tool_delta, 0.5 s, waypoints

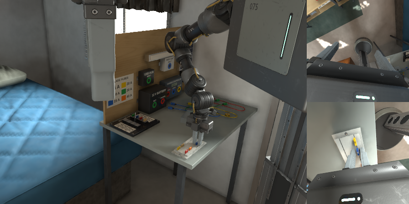R 231 626 1043, 0 100 0, 78 0 -63, 16. L -58 83 286, 0 100 0, -25 0 97, 110. Base. Camera 1453, 2 38 92, 100 -5 0

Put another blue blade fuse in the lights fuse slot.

R500500500500500500484 L500500500 B500500500
